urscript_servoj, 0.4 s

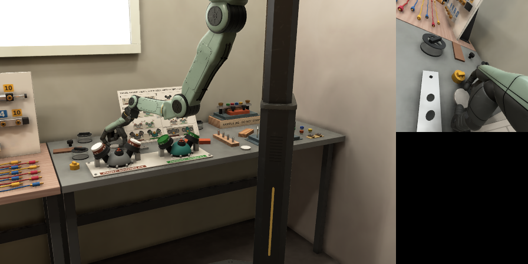R joints 33 26 64 22 -59 -38, 667 -280 -7, 0 0 -100, 100 -1 0, 27, tips 22 25 129, 22 87 130, 8 53 78, -14 51 69. Torso joints 705. Base. Camera -92 1337 568, 19 -94 -27, -98 -20 0
servoj([0.5707, 0.4468, 1.1182, 0.3809, -1.0260, -0.6684])
rq_move(196)
set_thumb([0.022, 0.025, 0.129])
set_index([0.022, 0.087, 0.130])
set_middle([0.008, 0.053, 0.078])
set_ring([-0.014, 0.051, 0.069])
set_torso([0.705])
set_base([0.000, 0.000, 0.0000])

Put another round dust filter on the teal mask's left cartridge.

servoj([0.5706, 0.4406, 1.1649, 0.3705, -1.0659, -0.6499])
rq_move(215)
set_thumb([0.022, 0.029, 0.127])
set_index([0.023, 0.080, 0.128])
set_middle([0.008, 0.053, 0.076])
set_ring([-0.014, 0.052, 0.068])
set_base([0.000, 0.000, 0.0005])
